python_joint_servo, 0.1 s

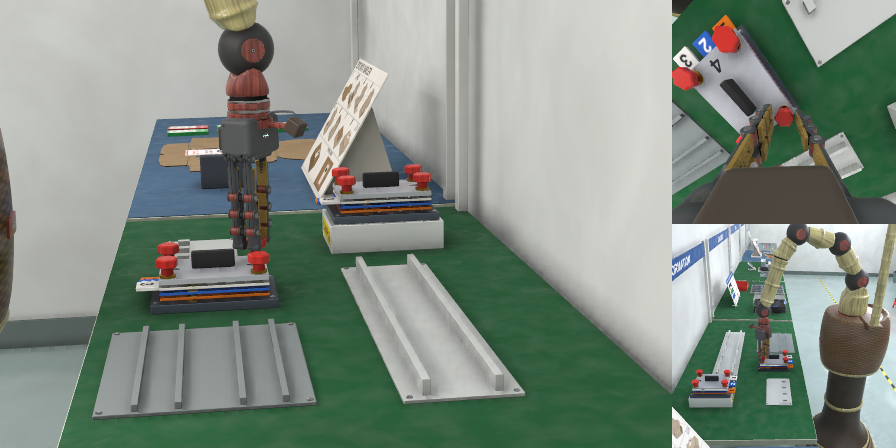R joints -11 35 32 95 -1 17 -135, 545 99 888, 1 -1 -100, 54 84 0, 37. Torso joints 385. Base. Camera 469 -1563 1277, 12 97 -22, 99 -12 -2
arm.servo_j([-0.191, 0.607, 0.565, 1.658, -0.020, 0.300, -2.358])
arm.gripper.move(0.037)
torso.move(0.385)
base.move(0.000, 0.000, 0.000)

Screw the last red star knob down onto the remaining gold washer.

arm.servo_j([-0.190, 0.605, 0.565, 1.659, -0.010, 0.299, -2.849])
arm.gripper.move(0.019)
